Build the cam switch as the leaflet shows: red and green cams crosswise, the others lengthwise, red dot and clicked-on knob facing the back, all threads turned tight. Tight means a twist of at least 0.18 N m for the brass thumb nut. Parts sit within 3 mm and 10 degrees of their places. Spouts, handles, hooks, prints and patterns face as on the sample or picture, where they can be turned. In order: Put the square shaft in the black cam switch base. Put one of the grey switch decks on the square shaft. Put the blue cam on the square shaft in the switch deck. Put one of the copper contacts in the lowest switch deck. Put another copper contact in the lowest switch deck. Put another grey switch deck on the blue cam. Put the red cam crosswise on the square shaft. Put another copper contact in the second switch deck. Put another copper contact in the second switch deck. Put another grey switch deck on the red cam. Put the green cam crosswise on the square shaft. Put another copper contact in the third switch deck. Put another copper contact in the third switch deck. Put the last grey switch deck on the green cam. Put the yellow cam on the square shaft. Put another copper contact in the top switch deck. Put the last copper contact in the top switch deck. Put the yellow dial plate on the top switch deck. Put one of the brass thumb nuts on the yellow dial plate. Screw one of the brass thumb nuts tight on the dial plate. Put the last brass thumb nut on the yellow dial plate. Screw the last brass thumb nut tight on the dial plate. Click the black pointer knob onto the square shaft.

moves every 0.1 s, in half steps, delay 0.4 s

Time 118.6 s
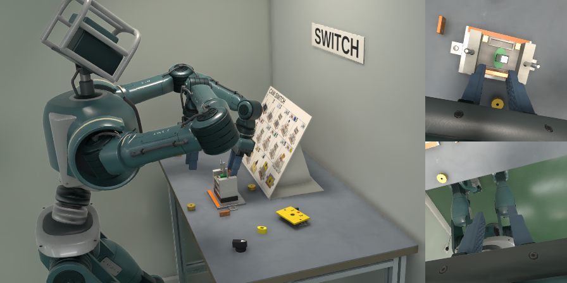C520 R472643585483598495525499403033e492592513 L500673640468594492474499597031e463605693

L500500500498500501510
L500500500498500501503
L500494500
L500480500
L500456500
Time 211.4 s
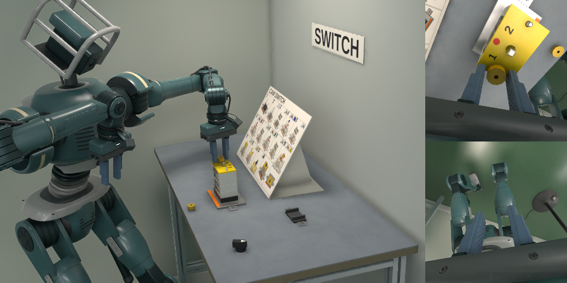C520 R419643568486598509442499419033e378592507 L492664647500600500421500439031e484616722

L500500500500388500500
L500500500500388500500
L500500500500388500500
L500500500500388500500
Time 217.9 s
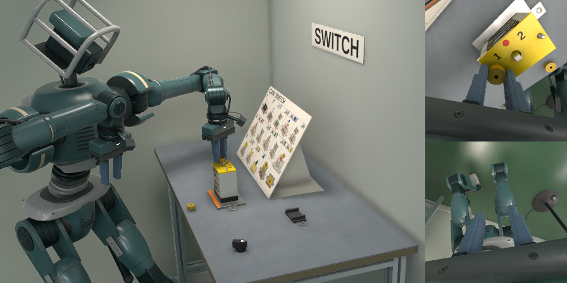C520 R419643568486599509442499418033e377591507 L492664647500600499427499431024e484616722

hold
L500500500500500500510
L500500500500500500508
hold
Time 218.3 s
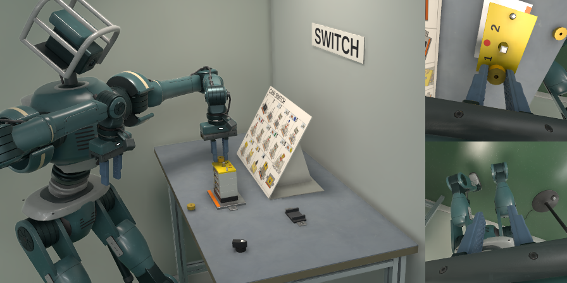C520 R419643568486598509442499419033e377591507 L492664647500600499404500472024e484616722

hold
L500500500500496500500
L500500500500470500500e502494499
L500500500500438500500
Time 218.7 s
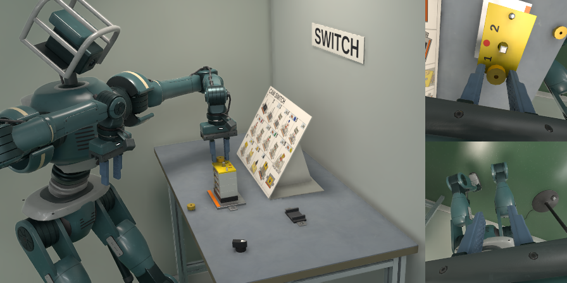C520 R419643568486598509442499419033e377591507 L492664647500600499404500473032e484616722

L500500500500412500500
L500500500500398500500
L500500500500390500500
L500500500500388500500
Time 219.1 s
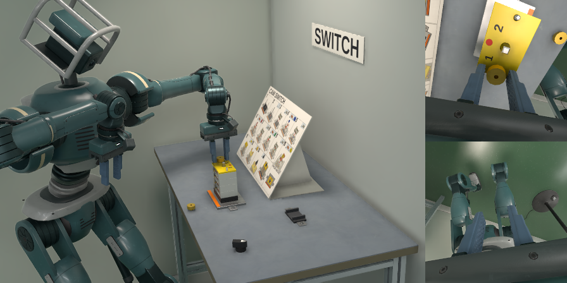C520 R419643568486598509442499419033e377591507 L492664647500600499409500459032e484616722

L500500500500388500500
Re498500501 L500500500500388500500e500494500
Re502508499 L500500500500388500500
L500498500500388500500
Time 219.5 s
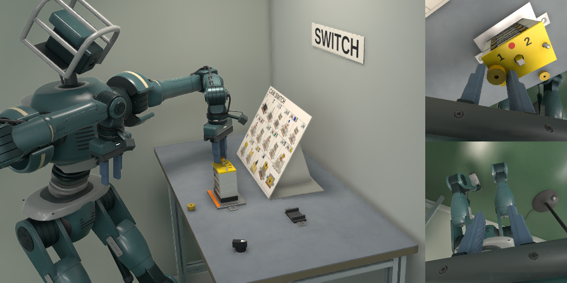C520 R419643568486598509442499419033e377591507 L492664647500600499459499409032e484616722

L500500500500388500500
L500500500500388500500
L500500500498390501500
L500500500498390501500
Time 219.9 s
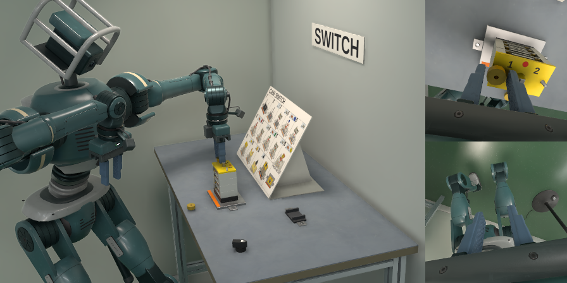C520 R419643568485598509442499419033e377592507 L492664647501600499537499407032e484615722

L500500500500388500500
L500500500501388502500
L500500500500388500500e502496499
L500500500500388500500
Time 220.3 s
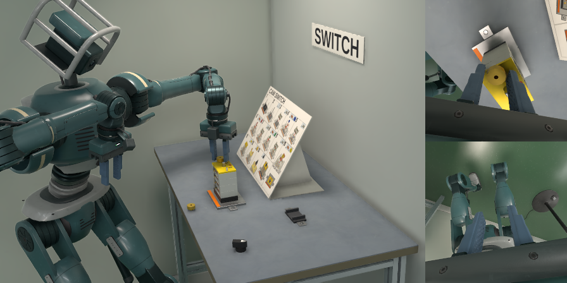C520 R419643568486598509442499419033e378592507 L492664647501600499593499462032e484615722

L500500500498390501500
L500502500498388501500
L500500500500388500500
L500500500500388500500
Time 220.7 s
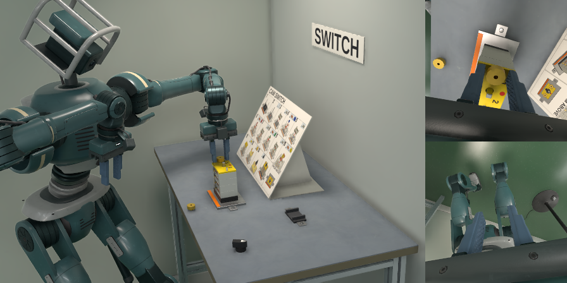C520 R419642568486599509442499418033e378592507 L492664647501600500592499540032e484615722

Re501500502 L502500499500388500500e500494500
L500500500500388500500
L500498500498388501500
L500500500498390501500
